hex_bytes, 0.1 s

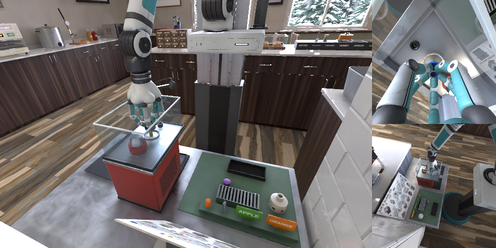R -143 311 524, 0 100 0, -45 0 -90, 16, tips 0 -17 145, 16 -5 144, 9 12 144, -9 12 144, -16 -6 144. Base. Camera 576, -2 53 85, 100 4 0

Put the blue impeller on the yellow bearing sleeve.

7F580D80C81D7F77FFFE3800800800800800800800800800800800800800800800800800800
